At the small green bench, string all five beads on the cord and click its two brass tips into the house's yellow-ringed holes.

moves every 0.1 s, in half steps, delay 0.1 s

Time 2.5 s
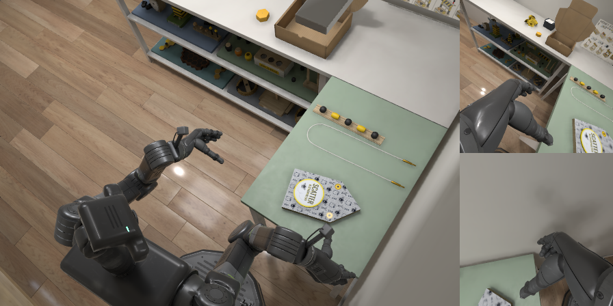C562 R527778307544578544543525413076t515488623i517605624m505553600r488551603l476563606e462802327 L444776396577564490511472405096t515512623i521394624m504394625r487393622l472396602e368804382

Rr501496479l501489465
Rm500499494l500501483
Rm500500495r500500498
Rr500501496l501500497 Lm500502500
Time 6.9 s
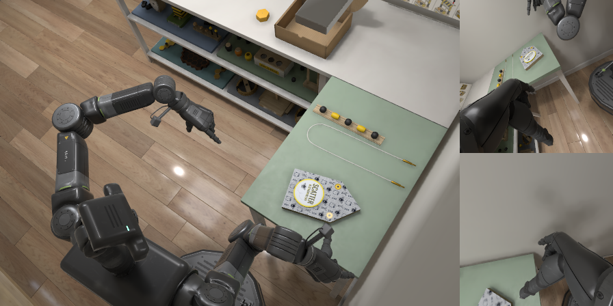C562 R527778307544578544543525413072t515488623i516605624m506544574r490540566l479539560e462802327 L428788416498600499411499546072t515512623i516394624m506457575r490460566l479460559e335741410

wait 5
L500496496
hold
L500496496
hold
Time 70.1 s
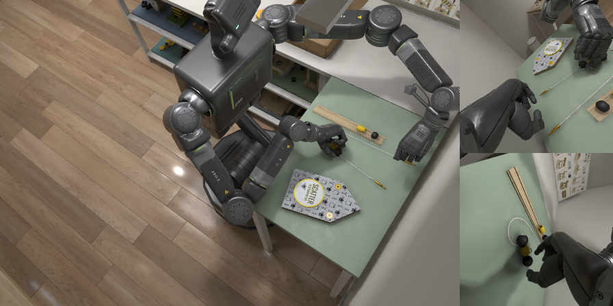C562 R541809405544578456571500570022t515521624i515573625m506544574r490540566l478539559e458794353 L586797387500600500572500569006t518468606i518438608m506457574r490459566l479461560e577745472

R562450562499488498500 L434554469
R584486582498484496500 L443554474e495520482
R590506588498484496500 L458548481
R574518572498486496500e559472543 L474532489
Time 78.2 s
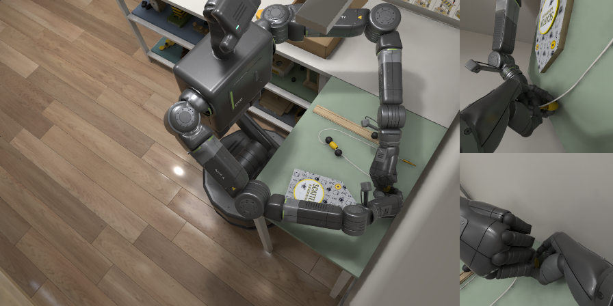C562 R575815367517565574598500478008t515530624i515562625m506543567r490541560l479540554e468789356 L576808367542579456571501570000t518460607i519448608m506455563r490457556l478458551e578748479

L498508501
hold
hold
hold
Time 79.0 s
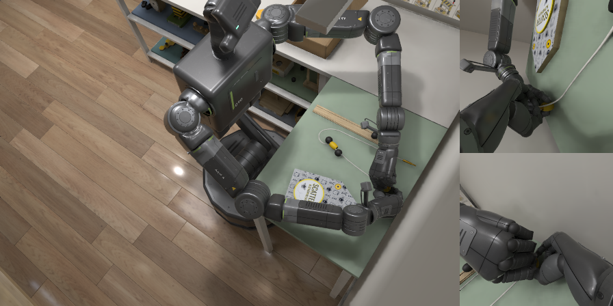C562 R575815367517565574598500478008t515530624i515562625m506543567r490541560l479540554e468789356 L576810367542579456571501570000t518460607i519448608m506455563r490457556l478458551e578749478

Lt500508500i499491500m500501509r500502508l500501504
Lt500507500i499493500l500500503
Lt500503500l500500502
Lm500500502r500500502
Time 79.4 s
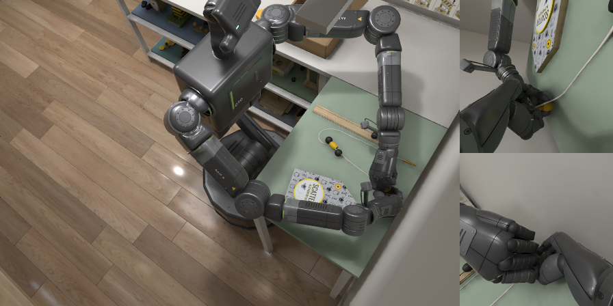C562 R575815367517565574598500478008t515529624i515562625m506543567r490541560l479540554e468789356 L576810367543579456571501570004t518467606i518440607m506457572r490460564l478460556e578749478

Ll500500502
L502484508504500503500l501500502
L510466519507500505500i500499501
R497496504495496496500 L524452533516500514500
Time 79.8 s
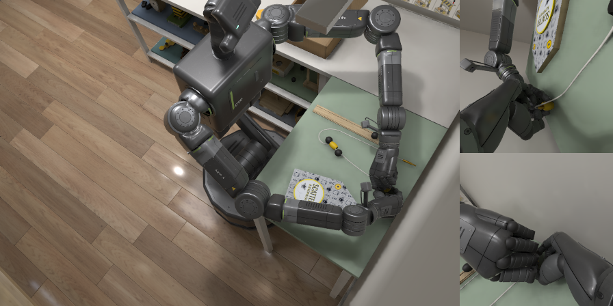C562 R575815367517565574598500478008t515529624i515562625m506543567r490541560l479540554e468789356 L576809368542580457571501570006t518468607i518438607m506457574r490460566l479461559e578749479

R496494505490492490500 L532448544526500523500i500501500
R493490508482484483500 L538452550533500532500e501478502
R491490509475480479500 L539458552538500537500
R489488513469474476500 L538464550539500536500
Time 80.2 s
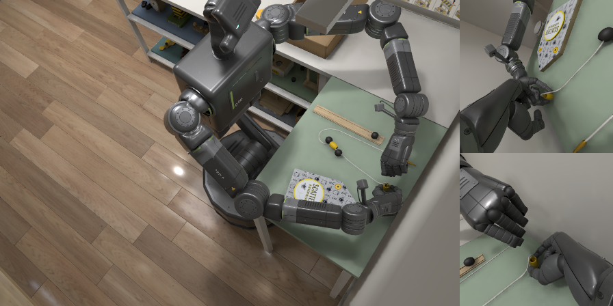C562 R575814368517569570599491485008t515529624i515562625m506543567r490541560l479540554e468789356 L583801377528592472571500570006t518468607i518438608m506457574r490460566l479461559e578746482

R487486514465472473500 L536470547539500536500
R484484517461470473500e490498490 L531476542535500531500
R483486518460472476500e486496487 L525482534527502526500
R482484521458474477500 L514488522518500517500
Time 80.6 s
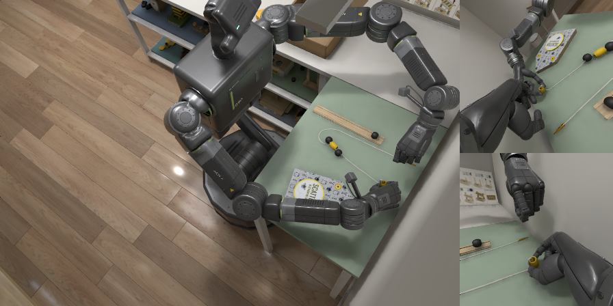C562 R573813370518582555596474508008t515529624i515562625m506543567r490541560l479540554e466790355 L589796387506600494572500570006t518468607i518438608m506457574r490460566l479461559e578743476

R480486522457474478500
R479488525456476480500 L497498504
R478490523454476481500
R479492525452478482500
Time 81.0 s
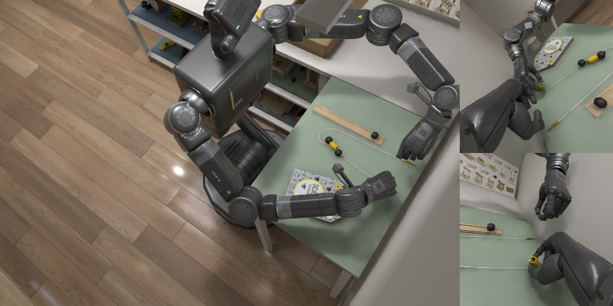C562 R570811373523592533589467532008t515529624i515562625m506543567r490541560l479540554e463790352 L590795389500600500572500570006t518468607i518438608m506457574r490460566l479461559e577743473

R477496526453480484500
R477500528451482485500
R475502529450484486500
R472504533448486487500
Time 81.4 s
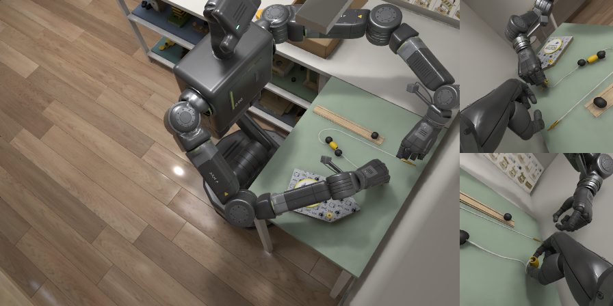C562 R566812378531595502579473556008t515529624i515562625m506543567r490541560l479540554e459790349 L590795389500600500571500570006t518468607i518438608m506457574r490460566l479461559e577743473

R468506537448488487500
R459514547449490489500
R450522556447492490500
R440522566454496490500
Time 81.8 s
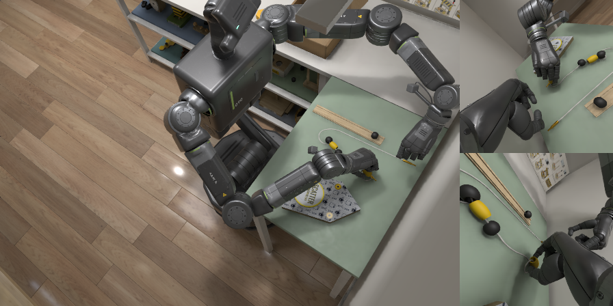C562 R560814384539589475573487567008t515529624i515562625m506543567r490541560l479540554e456790348 L590795389500600500571500570006t518468607i518438608m506457574r490460566l479461559e577743473

R433520570464498492500t501505499i501494499
R439514564477500494500t501506499m500501499l500500499
R452508550487500498500t501507499i501493498r499501499
R470502529496500500500t500508499i501492498m500501498r499501498l500501498
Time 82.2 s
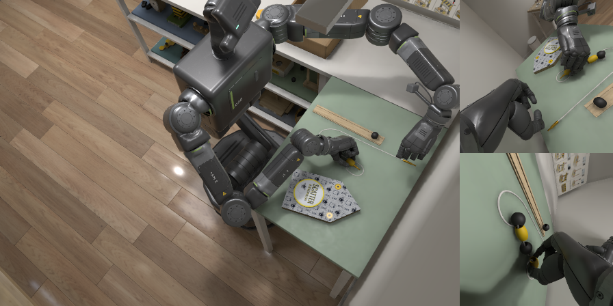C562 R548817397543579457572499570008t515530624i516562625m507544566r490542559l479540554e453798352 L590795389500600500571500570006t518468607i518438608m506457574r490460566l479461559e577743473

R484500513t500507499i501493498m500501498r500501498
Rt500504499i500496499
Rt500503499i500497499m500500501r500500501l500500501
Rt501504499i501495499m500499502l500499502
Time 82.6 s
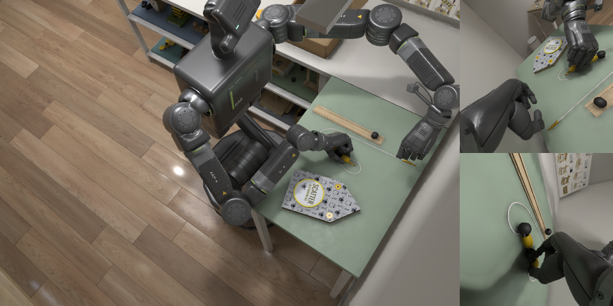C562 R546817398543579456572499570009t515529624i515562625m507545565r490542558l478541552e452799353 L590795389500600500571500570006t518468607i518438608m506457574r490460566l479461559e577743473

Rr500499502
Rm500499502
R497494499 L487500498t500501500i500498500
R497490499 L472508494504502503500
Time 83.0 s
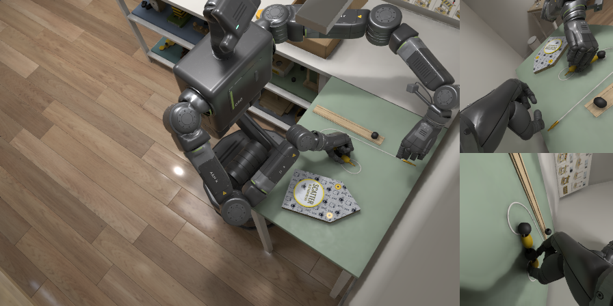C562 R546817398543579456572499570008t515529624i516562626m507544567r490541560l478540554e452798353 L590795389500600500571500570006t518468607i518438608m506457574r490460566l479461559e577743473

R498484501 L449518493507502505500t500501500
R498482501 L429528490509502509500
R498482501 L413534490510500510500e499510494
R497482499 L402542491511500512500e499512489
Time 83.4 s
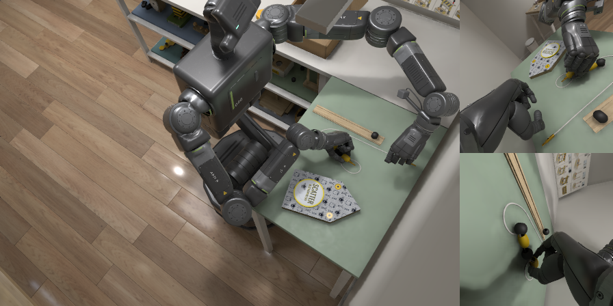C562 R546815398543579456572499570008t515529624i516562626m507544568r490541560l478540554e453798353 L580799388496600504572500569008t518469606i518436608m506457574r490460566l479461559e577744472

R497482499 L402544495513502511500e497514490
R497482499 L411544502511502512500e498520492
R498486501 L430536510509502509500
R498492501 L448530516506500508500
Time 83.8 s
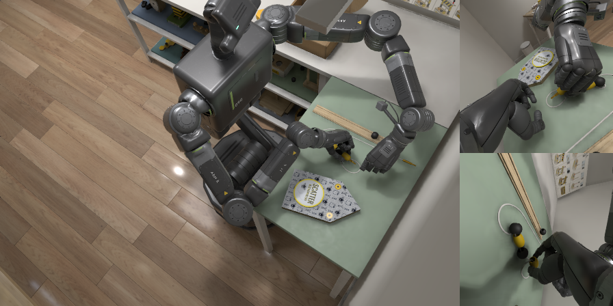C562 R546812398543579456572499570008t515529624i516562626m507544568r490541560l478540554e455796352 L561809388488598513573500568008t518469606i518436608m506457574r490460566l479461559e577748471

L467520515505500504500
hold
hold
hold
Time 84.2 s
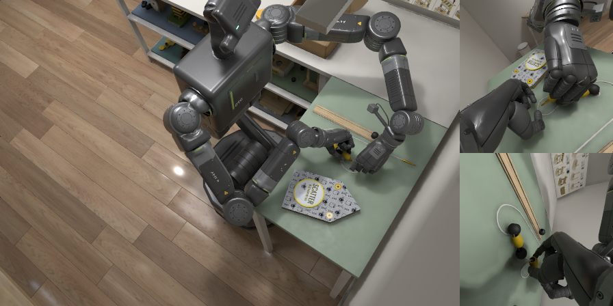C562 R546811398543579456572499570008t515529624i516562626m507544568r490541560l478540554e455796352 L557812390486598515573500568008t518469606i518436608m506457574r490460566l479461559e577749472

R497498499 L497498499
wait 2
L488506504500498500500
L480514506
L476518510500496500500
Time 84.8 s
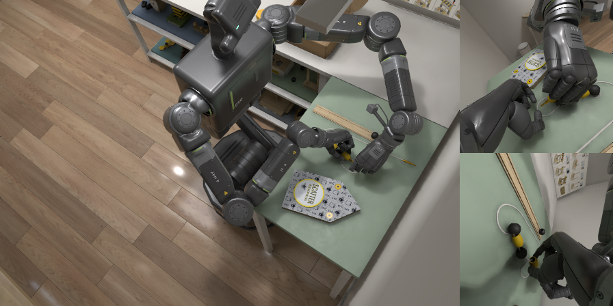C562 R546811398543579456572499570008t515529624i516562626m507544568r490541560l478540554e455796352 L556812390486598515573500569008t518469606i518436608m506457574r490460566l479461559e577749472

L477516512
L480514513
L483510511
L490504507
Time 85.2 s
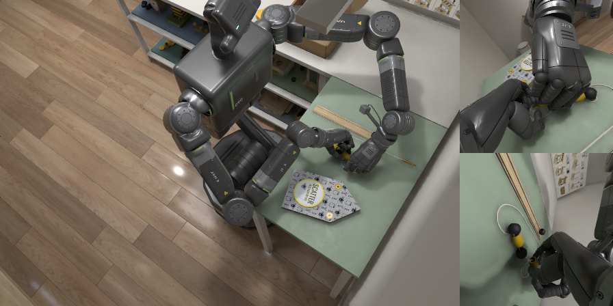C562 R546811398543579456572499570008t515529624i516562626m507544568r490541560l478540554e455796352 L552816392486598515572500570008t518469606i518436608m506457574r490460566l479461559e577751474

hold
hold
L497498499
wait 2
Lt500495500i500505500
hold
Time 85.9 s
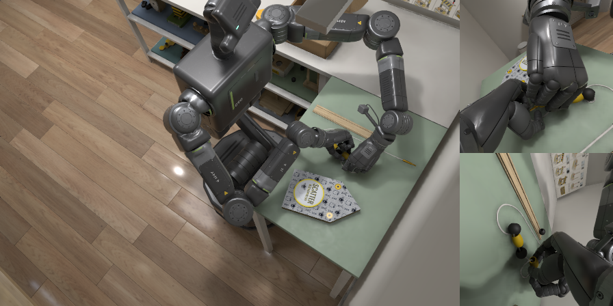C562 R546811398543579456572499570008t515529624i516562626m507544568r490541560l478540554e455796352 L551817393485598515572500570008t518469606i518437608m506457574r490460566l479461559e577751475

Li500505500
Li501505500
Lt500499500i501505500
Lt500499500i501505500
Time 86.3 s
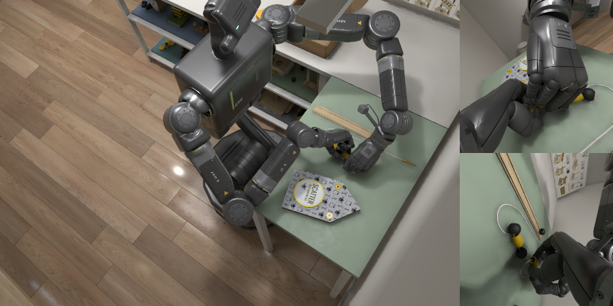C562 R546811398543579456572499570008t515529624i516562626m507544568r490541560l478540554e455796352 L551817393485598515572500570000t518464607i519443608m506457574r490460566l479461559e577751475

Lt500502500i500501500
Lt500500498i500502498m500500499r500500499
Lt500497497i500504497m500500497r500500497l500500498
hold
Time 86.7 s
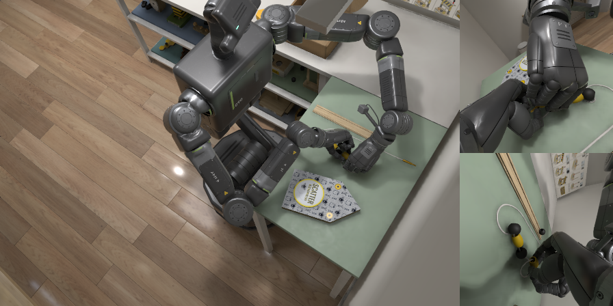C562 R546811398543579456572499570008t515529624i516562626m507544568r490541560l478540554e455796352 L551816393485598515572500570000t518465606i519445608m506457574r490460566l479461559e577751475

Lt501496499i501504498m500500497r500500497l501500497
Lm500500497r500500497
Lm500500497r500500497l501499498
Lt500496499m500500497r500500497l500500498
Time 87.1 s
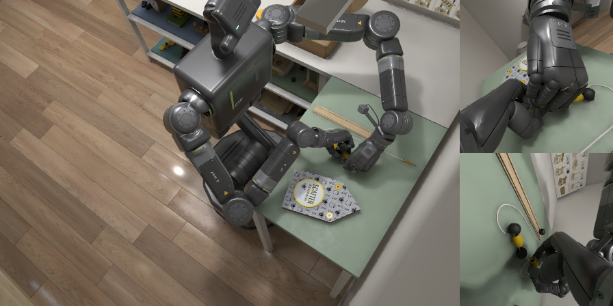C562 R546811398543579456572499570008t515529624i516562626m507544568r490541560l478540554e455796352 L551816393486598515572500570000t518464606i519446607m507456570r490460562l479461556e577751475

Lm500500497r500500497l500500498
L499498498
L507498492i500504498m500500497r500499498l500499498
L517498482
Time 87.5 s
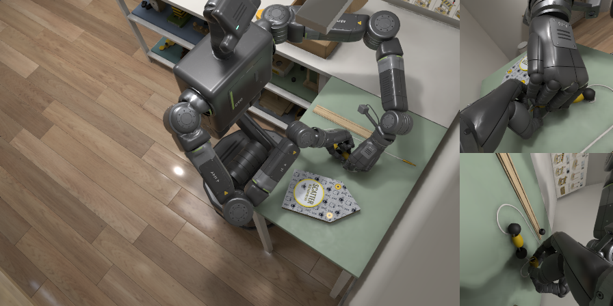C562 R546811398543579456572499570008t515529624i516562626m507544568r490541560l478540554e455796352 L552817392486598515572500570000t518464606i519446607m507456566r490460559l479460553e577751474

L529498469496500497500e494500472
L536498461495500496500m500499498r500499499l500499499e491498466
R499502498 L541498453491500491500
R499510498 L545498449489500488500
